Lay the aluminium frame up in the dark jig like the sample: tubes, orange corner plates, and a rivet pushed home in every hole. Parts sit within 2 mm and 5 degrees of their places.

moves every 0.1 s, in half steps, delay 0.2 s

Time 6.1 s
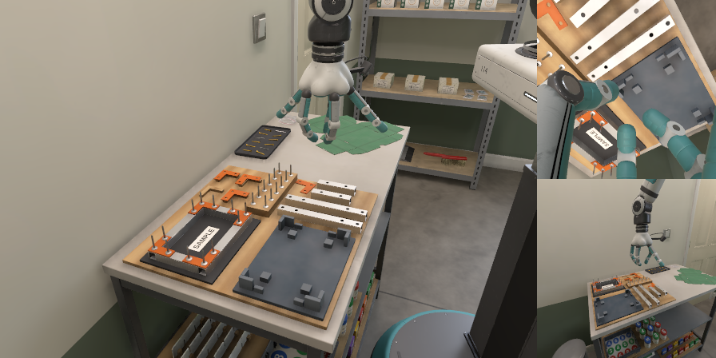C530 R520581441500600500460500409032t500476647i612464630m513519646r486519646l388464630e586441441

hold
hold
R503500503
R501508501e497510500
R501522501e500524500
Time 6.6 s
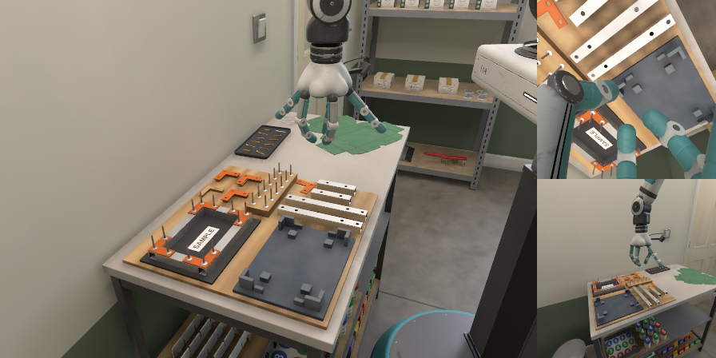C530 R520581440500600500460500409032t500476647i612464630m513519646r486519646l388464630e585441441

R501536501e500538500
R503548503e494546500
R503548503e494546500
R503544503e497544500
R503540503e500542500
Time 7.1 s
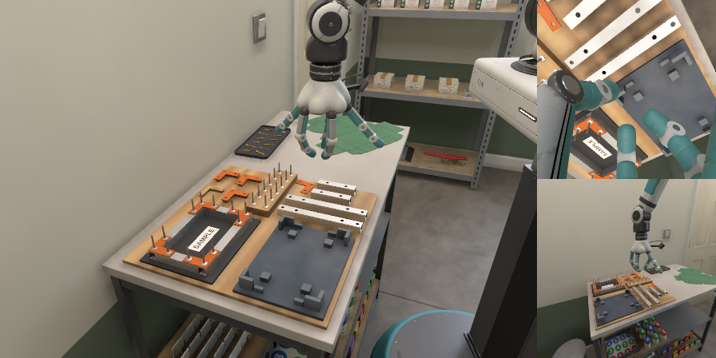C530 R520592440500600500460500409032t500476647i612464630m513519646r486519646l388464630e584451441

R501540501e500542500
R501538501e500542500
R503534500e503540500
R503522503e508532500
R503508503
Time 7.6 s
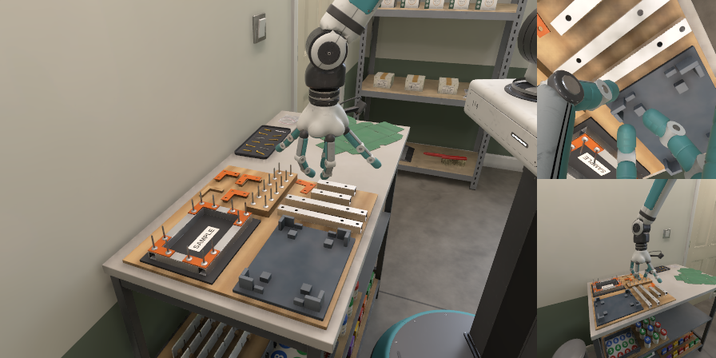C530 R520603440500600500460500409032t500476647i612464630m513519646r486519646l388464630e585462441

hold
hold
hold
hold
R501508499
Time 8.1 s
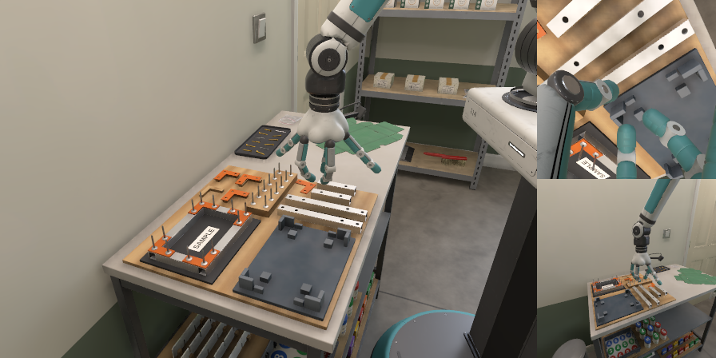C530 R520604440500600500460500409032t500476647i612464630m513519646r486519646l388464630e585464441

R501518496
R501536496
R501550499
R501554501
R503550503
